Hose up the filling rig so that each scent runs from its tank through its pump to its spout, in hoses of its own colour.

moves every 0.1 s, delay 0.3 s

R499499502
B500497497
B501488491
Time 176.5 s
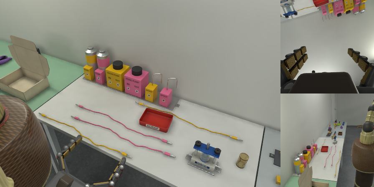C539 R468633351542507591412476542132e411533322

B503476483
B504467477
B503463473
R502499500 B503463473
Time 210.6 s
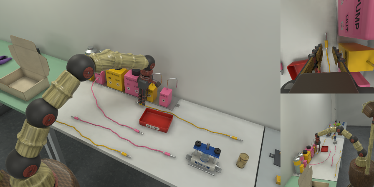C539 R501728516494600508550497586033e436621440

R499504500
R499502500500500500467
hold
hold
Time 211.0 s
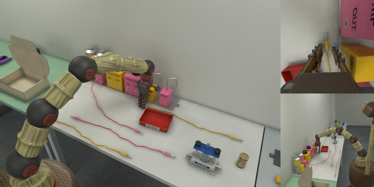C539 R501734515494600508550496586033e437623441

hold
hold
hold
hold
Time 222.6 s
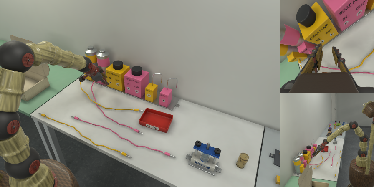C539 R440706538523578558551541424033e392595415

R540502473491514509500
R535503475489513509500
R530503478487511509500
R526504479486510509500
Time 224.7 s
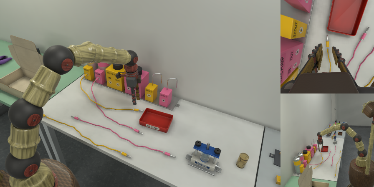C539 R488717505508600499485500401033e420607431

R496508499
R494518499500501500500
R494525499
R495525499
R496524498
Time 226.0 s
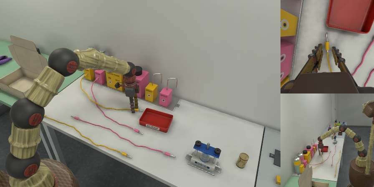C539 R486734505508600499484501401033e422611435

Re503499506
hold
hold
hold
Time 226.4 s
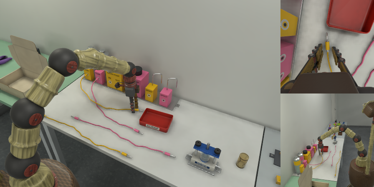C539 R486734505508600499484501401033e422612435

hold
hold
hold
R499501497
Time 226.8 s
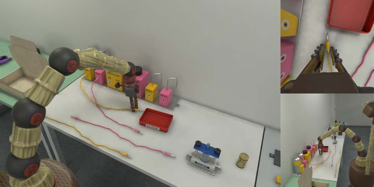C539 R486734505508600499484501401016e422611435

hold
hold
hold
hold
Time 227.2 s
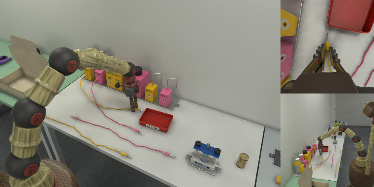C539 R486734505508600499484501401012e422611435

R499491498500500500500
R497479499501499499500
R495466502505496497500
R491461504508494495500
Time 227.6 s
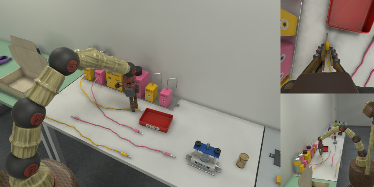C539 R486734505508600499484500401012e422611435

R488465505511492493500
R486473507512491492500
R485481508513491491500
R485486509512490490500
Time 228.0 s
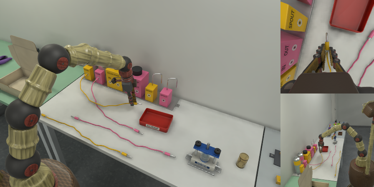C539 R483721506514599508490510401012e416604429

R484488508512489490500
R483488508511489490500
R481488510509488490500
R478490512507487490500
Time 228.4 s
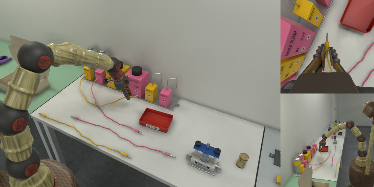C539 R477714510525592529508527404012e406597418

R475492513505486490500
R472494513503485491500
R471496514500484492500
R470498514498483493500
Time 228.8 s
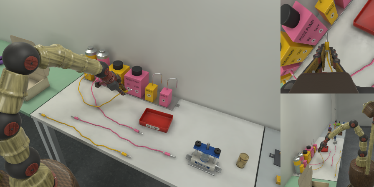C539 R469710515531584544527536411012e398594411

R470500514495483495500
R470501514493484496500
R472503513491485497500
R474506511489486498500
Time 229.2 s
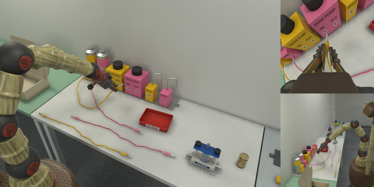C539 R455709522530580552555530422012e394593410

R477506510487487500500
R479508509486488502500
R482509508485489503500
R484509507485490504500
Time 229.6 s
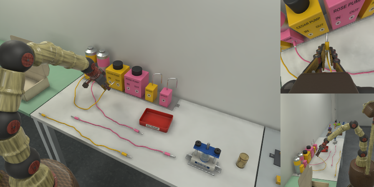C539 R443711528523586545572516432012e392594414

R486509508485491504500
R488510510485491504500
R491511513487491505500
R495511516490493505500
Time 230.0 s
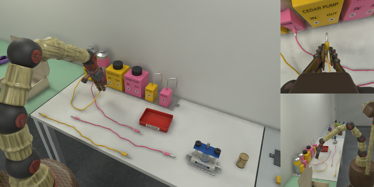C539 R436716532513595527581505442011e394597425

R501508517494496503500
R505505514497498501500
R504502508499499500500
hold
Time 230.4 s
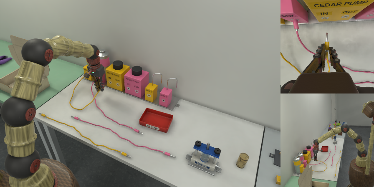C539 R432721538505599509587501452011e398604440

hold
hold
hold
hold
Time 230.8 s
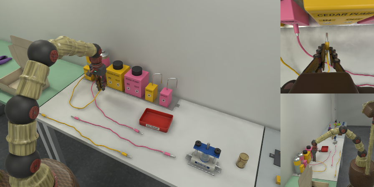C539 R433722542504600507588500453011e400608445

R501498499
R501497498
hold
R501498498
hold
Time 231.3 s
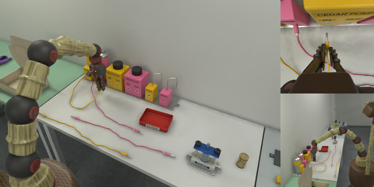C539 R434723542504600508588500453011e400608445

hold
R503498503
R505498506500499500500
R506499508
R506499508
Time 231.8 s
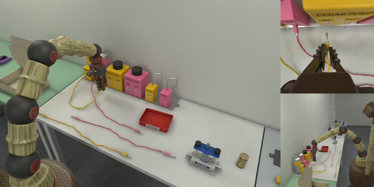C539 R434722541504600508588500453011e400608445

R506498507
R506498507
R505498508
R505497509
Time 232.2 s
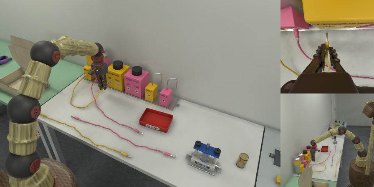C539 R436723545504600507588500453011e401611448

R505497508
R506497508
R506496509
R507496511
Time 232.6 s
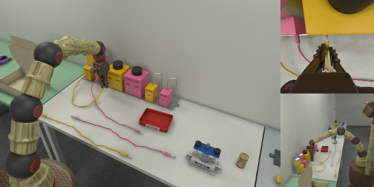C539 R438722549504600507588500453012e403613451

R508496513
R509495514
R511494517
R512494520
